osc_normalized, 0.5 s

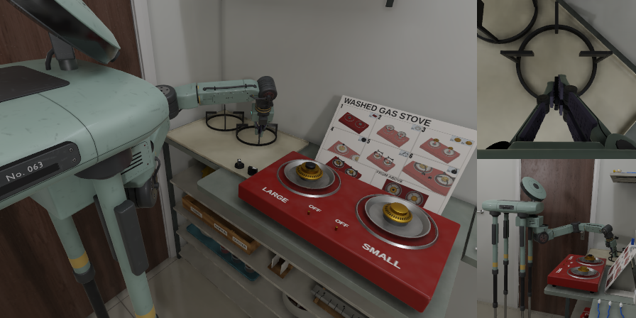R 872 5 912, 35 27 -90, 60 -80 0, 5. Base. Camera -103 -522 1459, 71 46 -53, 55 -83 3

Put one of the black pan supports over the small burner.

[-0.246, -0.080, 0.314, -0.015, 0.053, -0.188, 1.00, 0.000, 0.000, 0.000]
